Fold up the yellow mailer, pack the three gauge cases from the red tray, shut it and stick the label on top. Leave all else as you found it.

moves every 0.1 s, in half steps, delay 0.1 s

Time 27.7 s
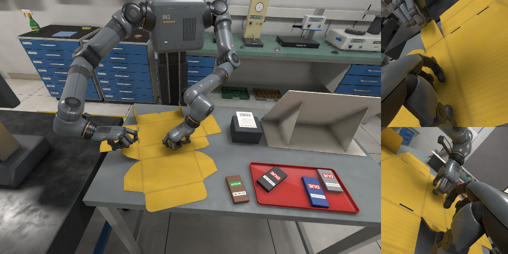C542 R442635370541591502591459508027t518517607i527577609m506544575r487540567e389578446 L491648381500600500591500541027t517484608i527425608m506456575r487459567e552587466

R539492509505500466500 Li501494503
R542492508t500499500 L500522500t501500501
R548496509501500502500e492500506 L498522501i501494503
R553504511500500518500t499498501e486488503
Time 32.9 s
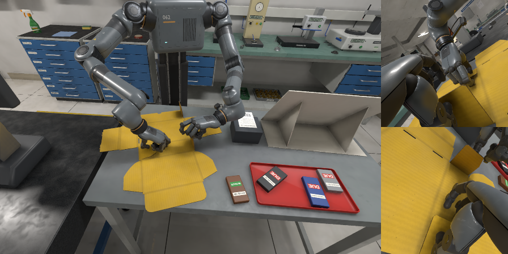C542 R467646376487599498599513507028t518516608i527577608m506544575r487540567e396575438 L501632378447581476574558534026t518482607i527423609m506456575r487459567e563597480

R502478504503498487500 L467522488497498504500
R493452499502500477500 L476526492497500504500
R482428496502500470500t500503500i500494500m500500499 L482524496497500504500t499501500
R471418497502500479500t500507499i499486497m500500497r500500497 L486522498
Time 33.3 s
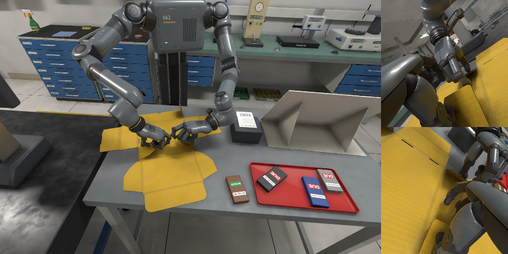C542 R467643376493600500599507508034t518515608i528587613m506544575r487540567e392573439 L494635376445580475572560534029t518485608i527423609m506456575r487459567e557597478

R462420497502500490500t500510498i498481496 L490520498
R445448503t500509498i499486495m500500497r500500497 L497514499
R423480513501500497500t499495501i500502499m500500502r500500502 L500500500
R409504520e453472540 L509460500504500491500e538488499
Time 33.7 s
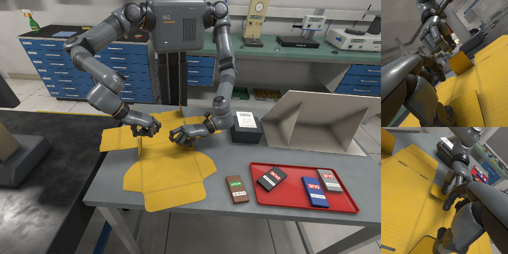C542 R459625376506600500599494508017t518524606i526570609m506544572r487540564e385567443 L492640375444579475572561533029t517485608i527423609m506456575r487459567e554597477

R404514523501500497500e456472541 L516422505510500479500e565472496
R405522522t500496500e466482538 L519418511514500470500t500499500
R407528516e473486534 L513436516516500469500
R410538508502500499500 L496470536516500469500
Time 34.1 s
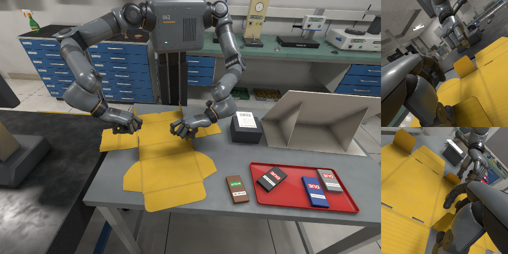C542 R442627380508600500599492508027t517517608i527576609m506544575r487540567e375562452 L495629376453586478578552536030t517485608i527423609m506456575r487459567e565592476

R411548501 L477498557515500468500
R414552499 L463518577517500467500
R421548500 L457526587517500467500
R442536501 L455534584516500469500
